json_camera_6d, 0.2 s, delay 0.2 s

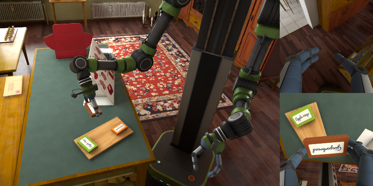R -242 73 1150, 5 75 66, -51 -55 66, 102, tips 0 -59 145, 12 60 146, -12 60 147. L 254 310 888, -34 94 -2, -89 -31 34, 40, tips 0 29 145, 12 -28 147, -12 -28 147. Base. Camera 942, 6 -79 -61
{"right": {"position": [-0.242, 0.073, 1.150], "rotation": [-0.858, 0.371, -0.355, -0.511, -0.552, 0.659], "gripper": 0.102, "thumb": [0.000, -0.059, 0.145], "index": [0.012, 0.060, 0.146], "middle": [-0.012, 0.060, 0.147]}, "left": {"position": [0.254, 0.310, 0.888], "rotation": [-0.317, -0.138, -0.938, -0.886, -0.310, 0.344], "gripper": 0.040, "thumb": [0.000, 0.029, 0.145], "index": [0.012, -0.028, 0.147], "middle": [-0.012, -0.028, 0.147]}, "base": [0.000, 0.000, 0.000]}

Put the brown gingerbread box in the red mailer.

{"right": {"position": [-0.276, -0.007, 1.142], "rotation": [-0.984, 0.151, -0.092, -0.167, -0.623, 0.764], "gripper": 0.087, "thumb": [0.000, -0.049, 0.146], "index": [0.012, 0.050, 0.147], "middle": [-0.012, 0.052, 0.148]}, "left": {"position": [0.254, 0.310, 0.888], "rotation": [-0.316, -0.138, -0.939, -0.886, -0.311, 0.343], "gripper": 0.040, "thumb": [0.000, 0.029, 0.145], "index": [0.012, -0.028, 0.147], "middle": [-0.012, -0.027, 0.146]}, "base": [0.000, 0.000, 0.000]}
